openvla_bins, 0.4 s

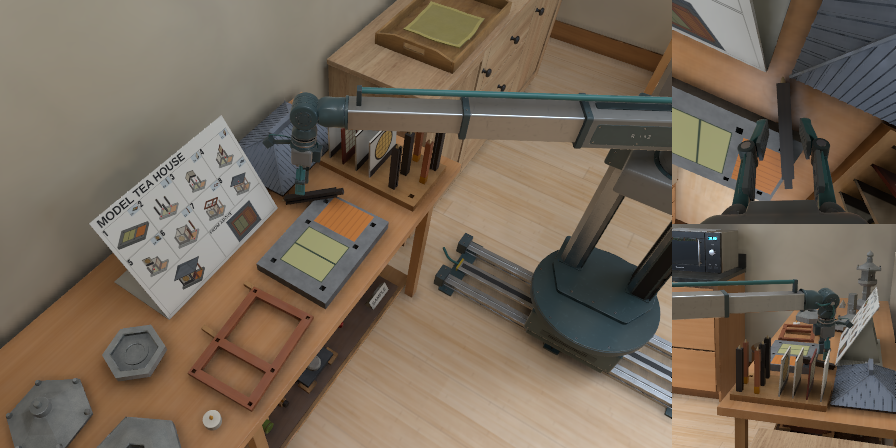R -92 -108 1508, -7 73 68, 15 -67 73, 40. Base. Camera 1182, 0 -63 -78

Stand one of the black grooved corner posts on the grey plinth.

128 137 138 130 126 126 106 128 128 128
